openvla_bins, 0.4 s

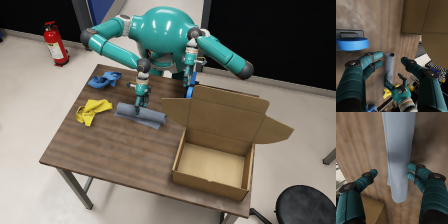R -141 -21 1399, -10 84 54, 28 -49 82, 64, tips 0 -41 145, 12 40 147, -12 40 147. L 89 -142 1343, -16 95 26, -20 23 -95, 40, tips 0 29 146, 12 -28 147, -12 -28 147. Base. Camera 1184, 1 -60 -80

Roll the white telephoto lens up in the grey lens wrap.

126 134 125 128 128 128 129 128 128 128 128 128 128 128 128 128 128 128 128 128 128 128 80 128 128 128 128 128 128 128 128 128 128 128 128
